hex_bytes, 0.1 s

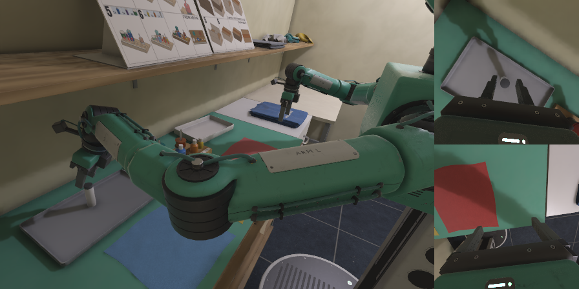R 369 384 1067, 0 100 0, 50 0 87, 110. L -333 442 541, -37 93 6, 14 0 99, 42. Base. Camera 546, 5 48 88, 99 -10 0

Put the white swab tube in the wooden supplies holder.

8008008008008008000007E67FB81E8008008009D8800800800
